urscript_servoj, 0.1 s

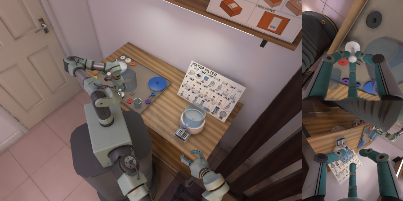R joints 58 78 -40 119 -75 92 103, 354 -249 299, -1 77 -64, -1 64 77, 40, tips 0 -28 147, 24 14 147, -24 14 147. L joints 88 118 -105 139 -131 94 88, 158 481 85, 0 1 -100, -8 100 1, 17, tips 0 16 146, 14 -8 146, -14 -8 146. Torso joints 343. Base. Camera 68 -513 1268, 19 56 -81, 94 -35 -2
servoj([1.0209, 1.3628, -0.6988, 2.0767, -1.3125, 1.5997, 1.8006]) # right
rq_move(183) # right
set_thumb([0.000, -0.028, 0.147]) # right
set_index([0.024, 0.014, 0.147]) # right
set_middle([-0.024, 0.014, 0.147]) # right
servoj([1.5443, 2.0609, -1.8342, 2.4210, -2.2805, 1.6431, 1.5357]) # left
rq_move(225) # left
set_thumb([0.000, 0.016, 0.146]) # left
set_index([0.014, -0.008, 0.146]) # left
set_middle([-0.014, -0.008, 0.146]) # left
set_torso([0.343])
set_base([0.000, 0.000, 0.0000])

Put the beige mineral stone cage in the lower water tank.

servoj([1.0170, 1.3646, -0.6997, 2.0777, -1.3116, 1.5959, 1.7983]) # right
set_thumb([0.000, -0.029, 0.147]) # right
set_middle([-0.025, 0.014, 0.147]) # right
servoj([1.5476, 2.0802, -1.6514, 2.4427, -2.2137, 1.8081, 1.4475]) # left
rq_move(252) # left
set_thumb([0.000, 0.005, 0.141]) # left
set_index([0.000, 0.001, 0.138]) # left
set_middle([-0.001, -0.001, 0.139]) # left
set_torso([0.344])
set_base([0.000, 0.000, -0.0003])
